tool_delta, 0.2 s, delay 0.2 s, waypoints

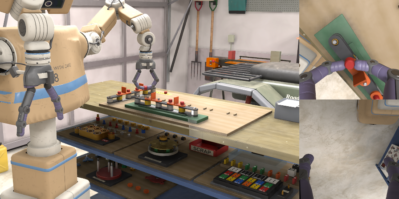R -269 281 901, 0 100 0, 42 0 91, 126, tips 0 -74 146, 0 74 147. L -16 368 1692, 0 100 1, 95 0 33, 12, tips 0 15 130, 0 -13 130. Base. Camera 469, 0 24 97, 100 -1 0

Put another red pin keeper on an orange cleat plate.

R501500500500500500500 L476502516500499497488t500497497i500507496 B500500500
